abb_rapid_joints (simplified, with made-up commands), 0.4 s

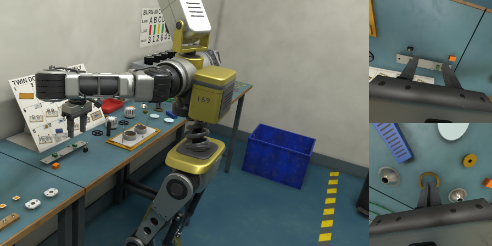R joints 55 77 -76 80 -94 68 -137, 391 -511 31, 0 0 -100, 64 77 0, 3. L joints 91 50 -104 118 -96 78 -113, 380 186 122, 1 0 -100, 2 100 0, 54. Torso joints 440. Base. Camera -421 1150 713, 33 -86 -38, -90 -41 13
T_ROB_R: MoveAbsJ [54.8,76.9,-76.5,80.4,-94.1,68.1,-136.8], v10, fine, tool0;
T_ROB_R: g_MoveTo 3.5;
T_ROB_L: MoveAbsJ [91.1,50.5,-104.1,117.9,-96.0,77.7,-113.4], v10, fine, tool0;
T_ROB_L: g_MoveTo 54.4;
Set_torso [439.9];
Set_base [0.0,0.0,0.0];

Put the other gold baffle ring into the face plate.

T_ROB_R: MoveAbsJ [53.7,76.6,-76.9,79.6,-94.1,66.5,-137.2], v30, fine, tool0;
T_ROB_R: g_MoveTo 6.7;
